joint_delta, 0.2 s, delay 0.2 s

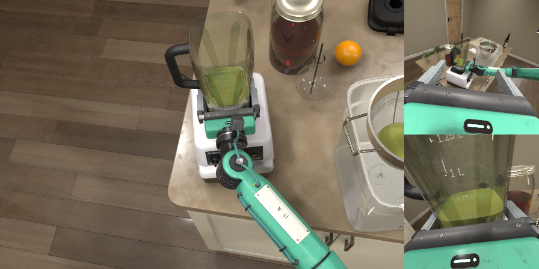R joints 39 32 -53 99 -28 -37 -105, 752 -122 250, 97 25 -1, 25 -97 0, 110. L joints 50 27 10 141 -96 95 15, 427 182 572, 56 -80 -21, -82 -57 -5, 110. Torso joints 827. Camera 237 -265 1146, 39 18 -90, 18 -98 -11

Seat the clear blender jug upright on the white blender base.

R486516501531499487500500 L500500500500500500500500
